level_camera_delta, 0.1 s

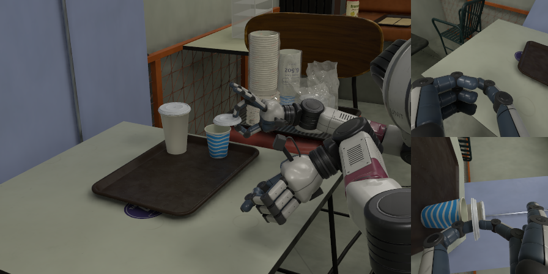R 63 529 1442, -99 -5 -16, 5 -100 1, 1, tips 0 -13 128, 23 89 140, 0 5 130, -23 89 140. L 70 510 895, -85 53 -1, -1 0 100, 0, tips 0 0 145, 23 -11 108, 0 -11 108, -23 -11 108. Camera 648, -1 38 93, 100 3 0

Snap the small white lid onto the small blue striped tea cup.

R500503500500500500500t500502499i500500500m500497498r500500500 L500500500500500500501t500501500i500500500m500499501r500500500
